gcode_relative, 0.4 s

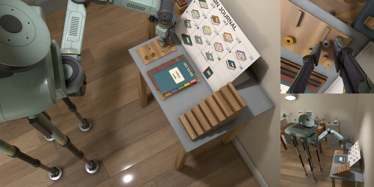R 677 225 823, 0 0 -100, 71 70 0, 27. Base. Camera 425 -567 2198, 5 37 -93, 98 -22 -3

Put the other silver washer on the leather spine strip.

G91 G1 X1.2 Y-0.8 Z-15.9
